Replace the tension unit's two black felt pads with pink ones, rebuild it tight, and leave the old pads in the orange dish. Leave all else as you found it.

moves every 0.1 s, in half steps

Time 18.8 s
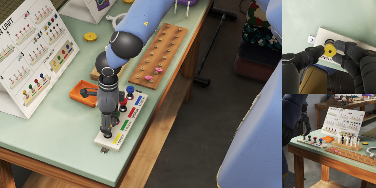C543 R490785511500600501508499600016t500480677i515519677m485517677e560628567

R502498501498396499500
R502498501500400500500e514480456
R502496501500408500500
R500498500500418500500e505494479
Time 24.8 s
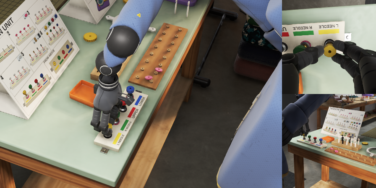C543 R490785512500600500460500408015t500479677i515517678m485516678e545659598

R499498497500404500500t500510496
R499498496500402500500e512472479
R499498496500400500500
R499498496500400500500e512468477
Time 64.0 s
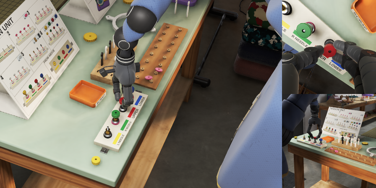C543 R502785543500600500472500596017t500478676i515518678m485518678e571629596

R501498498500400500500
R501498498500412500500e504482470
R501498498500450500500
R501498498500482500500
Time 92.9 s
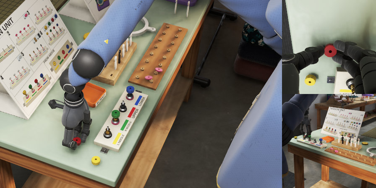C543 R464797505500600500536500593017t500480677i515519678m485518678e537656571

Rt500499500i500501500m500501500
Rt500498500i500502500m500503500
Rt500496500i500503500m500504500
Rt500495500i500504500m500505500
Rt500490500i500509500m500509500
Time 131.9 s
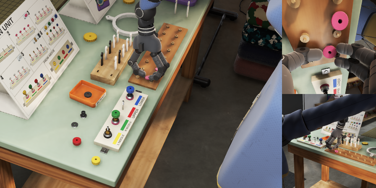C543 R524798587510595471586477454023t500477658i515522660m485522660e606680666

hold
Rt500504500i500496500m500496500
Ri500495500m500495500
Rt500504500i500495500m500495500
Rt500503500i500495500m500495500
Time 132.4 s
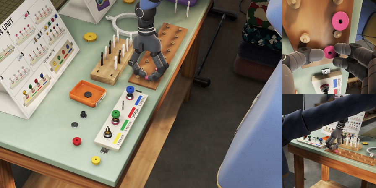C543 R524798588509595471586478454016t500480658i515519660m485518660e606680666

Rt500499500i500499500m500499500
Rt500501499i500498499m500498499
Rt500503497i500497498m500497498
Rt500504497
hold
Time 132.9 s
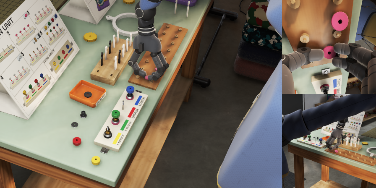C543 R524798587510595471586477454016t500479658i515518660m485517660e606680666

Rt500504498
hold
hold
R501472498
R499446496
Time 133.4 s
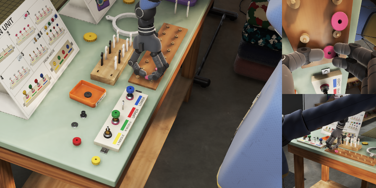C543 R524797588510595471586477454016t500479658i515518660m485518660e606679666

R496430488504504499500e508458484
R492430476511506500500e494448475
R481434457513508500500e474450465
R473442439515510501500e457454459
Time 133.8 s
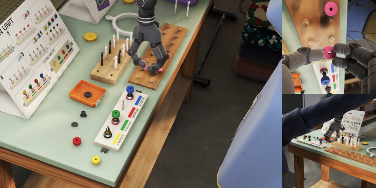C543 R522782583508597476584481449016t500479658i515518660m485518660e605669661

R463454419516512502500e435454445
R456462402516512502500e416456432
R452472396518512504500e409460423
R451480393518514504500e405464415
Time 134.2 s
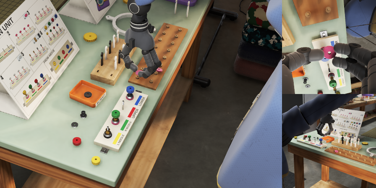C543 R513775565505599488579489440016t500479658i515518660m485518660e588659646

R454488397515514505500e408472412
R456494404515512505500e416478415
R464496421511510504500e433484425
R476498443508506503500
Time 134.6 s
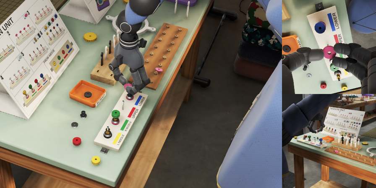C543 R505773547502600498574497433016t500479658i515518660m485518660e570653626

R489496471503504503500
hold
R501498498
hold
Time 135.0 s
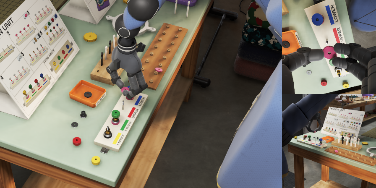C543 R503773542500600500572500431016t500479658i515518660m485518660e568652623

hold
hold
R498512499503500497500
R497530503505500493500
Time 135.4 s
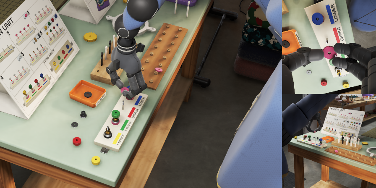C543 R502774542501600500572500431016t500479658i515518660m485518660e567653622

R495544502503500492500
R495548502502500494500
R497540501
R501526498
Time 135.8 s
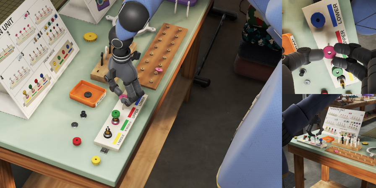C543 R501784543506600502572497431016t500479658i515518660m485518660e561658621

R501512496
hold
hold
R501498498
R501500498
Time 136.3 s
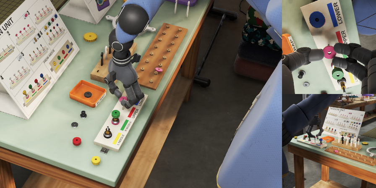C543 R501786543505600502572498431016t500479658i515518660m485518660e560659621

R501504498
R501506498
R501508496
R501510496e493504495
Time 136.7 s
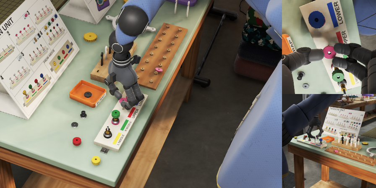C543 R501787543505600502572498431016t500479658i515518660m485517660e559660621

R501510498
R501508498t500503499i500497498m500498499
R501510498t500502499i500498498
R499510497
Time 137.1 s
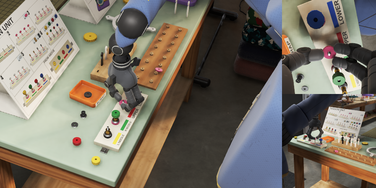C543 R501790543505600502572498431016t500479658i515518660m485517660e558661621

R499510496
R501508496
R501508496
R501510498
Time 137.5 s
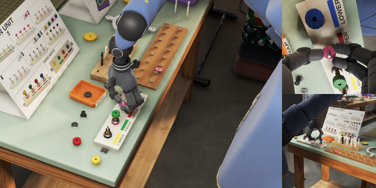C543 R501792543505600502572498431016t500479658i515518659m485517660e557663621

R501510498
R501510498
R501508496
R501508496
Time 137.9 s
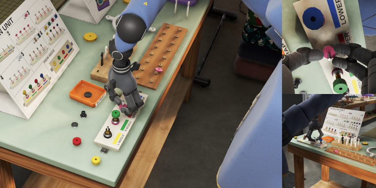C543 R501795543505600502572498431016t500479658i515518659m485517660e556664621

R501510498
R501510498
R501510498
R501508496
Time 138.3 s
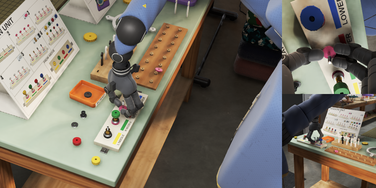C543 R501797543505600502572498431016t500479658i515518659m485517660e555666622

R501504496
hold
Rt500504498
R499500497501500498500i500497499m500498499
hold
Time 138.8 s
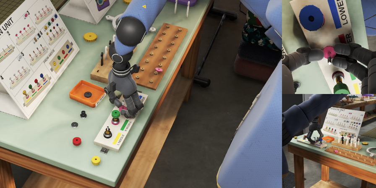C543 R501797543505600502572498431016t500479658i515518659m485517660e555666622

Rm500497499
R501500496t500502499i500498499m500498499
Rt500501500i500499500m500499500
Rt500499500i500501500m500501500
Rt500498500i500503500m500503500
Rt500496500i500504500m500504500
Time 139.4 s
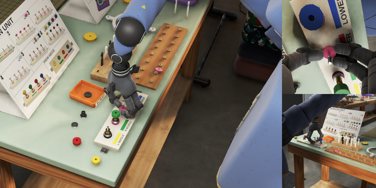C543 R501798543506600502572497431017t500479658i515518660m485518660e555666621

Rt500495500i500505500m500505500
R501498498t500497500
Rm500504501
hold
Rm500503501
hold
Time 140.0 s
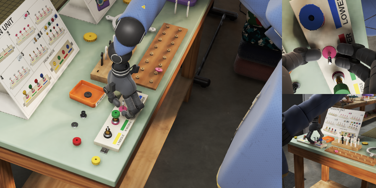C543 R501798543506600502572497431028t500474658i515524660m485524660e555667621

hold
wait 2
R501494498m500501501
R501474498
R501452496e518470496
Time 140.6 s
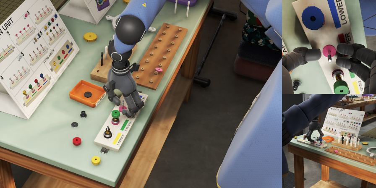C543 R501794543506600502572497431028t500474658i515524660m485525661e556665621

R501434496e525458494
R496426494500498500500m500500499
R474436489499492502500i500501500
R449452477499482502500t500500501
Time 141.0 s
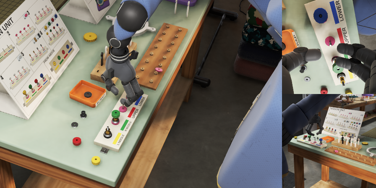C543 R498781542505600502575498434028t500474658i515524660m485525660e560657619

R421472465497476501500
R399488456497472503500e454498433
R392504453499470504500
R393512454500470506500
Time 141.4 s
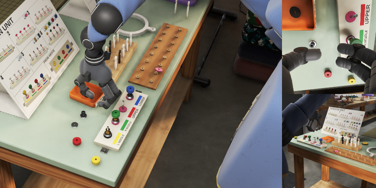C543 R477779533504600501587497451029t500474659i515525660m485525660e551655605

R405526458498472506500
R419538465498476506500
R441542475498486506500
R464534483501494504500
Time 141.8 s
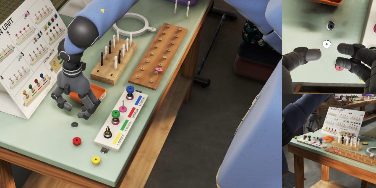C543 R461787526502600500593499463029t500474659i515525660m485525660e541662594

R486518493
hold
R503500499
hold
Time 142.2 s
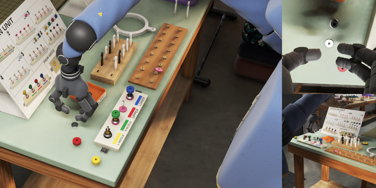C543 R460789526501600500593500464029t500474659i515525660m485525660e539663592

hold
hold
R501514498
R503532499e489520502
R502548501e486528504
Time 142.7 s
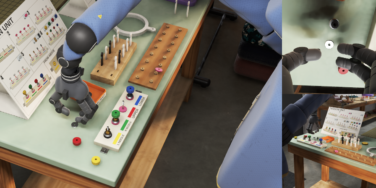C543 R460792526500600500593500464029t500474659i515525660m485525660e538665593

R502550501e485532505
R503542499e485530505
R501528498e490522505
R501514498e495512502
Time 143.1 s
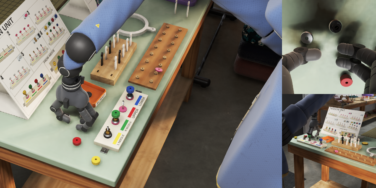C543 R460801526500600500593500464029t500474659i515525660m485525660e536670593

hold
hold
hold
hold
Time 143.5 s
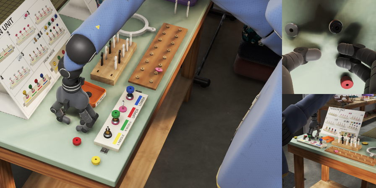C543 R460802526500600500593500464029t500474659i515525660m485525660e536671593

R501482498
R501464498
R501450498
R501446496
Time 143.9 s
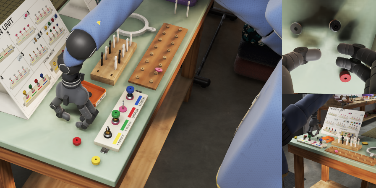C543 R460797526500600500593500464029t500474659i515525660m485525660e537667593

R501452498
R500464500500500500500
R501480498
hold
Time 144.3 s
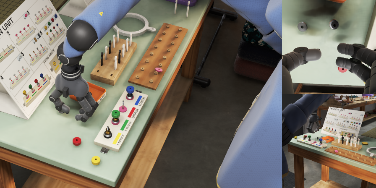C543 R460788526500600500593500464029t500474659i515525660m485525660e540663593

R501498498
R501498498
R500494500
R494480506
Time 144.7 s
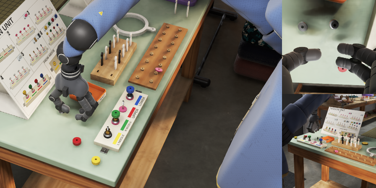C543 R460788527500600500593500464029t500474659i515525660m485525660e540663593

R485464518
R469454538e511480498
R457456555e510482497
R454488558e497504501
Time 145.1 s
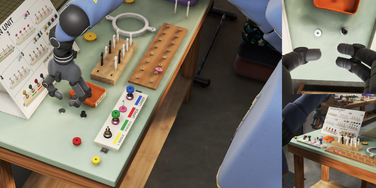C543 R453779536500600500593500464029t500474659i515525660m485525660e542659593

R458528551e483530505
R471546534e481538506
R486540516e485530505
R499522504e490516503
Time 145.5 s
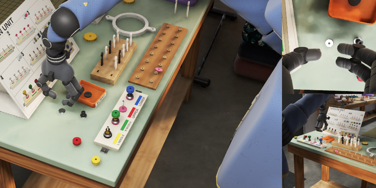C543 R447788542501600500593499464029t500474659i515525660m485525660e539664594

hold
hold
hold
hold
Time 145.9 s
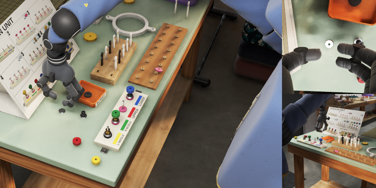C543 R448788542500600500593500464029t500474659i515525660m485525660e539665594

R499514497
R501534496
R501548496
R501550498
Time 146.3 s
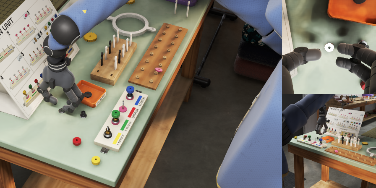C543 R447796542500600500593500464029t500474659i515525660m485525660e537669594

R501542498
R501530496
R501514496
hold
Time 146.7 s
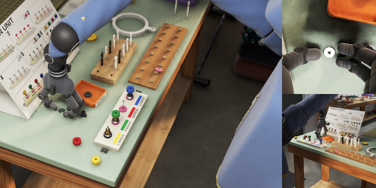C543 R447802542500600500593500464029t500474659i515525660m485525660e535673595

hold
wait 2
Rt500509500i500492500m500492500
Rt500501500i500499500m500500501
Rt500502499i500498500m500499500
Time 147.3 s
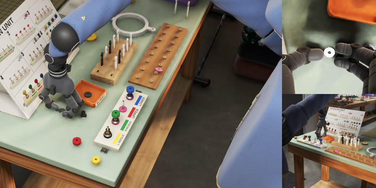C543 R447802542500600500593500464022t500478659i515521660m485522660e535673595

Rt500503500i500495500m500495500
Rt500503500i500495500m500495500
Rt500503500i500495500m500495500
Rt500504500i500495500m500495500
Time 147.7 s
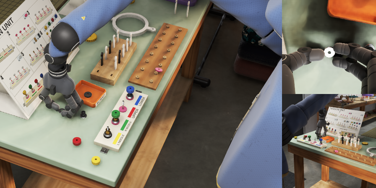C543 R447802542500600500593500464014t500481659i515516660m485517660e535673595

hold
Rt500504500
Rt500500499i500499499m500499499
Rt500502497i500497498m500497498
Rt500504496i500496497m500496497
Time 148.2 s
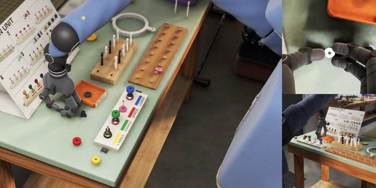C543 R447802542500600500593500464012t500481659i515515660m485516660e535673595

Rt500504497
Rt500505497i500496498m500495498
hold
hold
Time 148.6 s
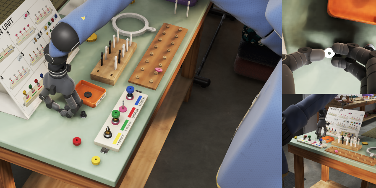C543 R447802542500600500593500464012t500481658i515515660m485515660e535673595

R501482498
R501464498
R501448498
R503444499e513470492
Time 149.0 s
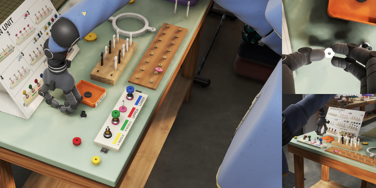C543 R447797542500600500593500464012t500481658i515515660m485515660e537670595

R509438499500496500500e519462494
R520436499500490500500e524460498
R539438497500486500500e532458511
R560444498501484498500e541456523
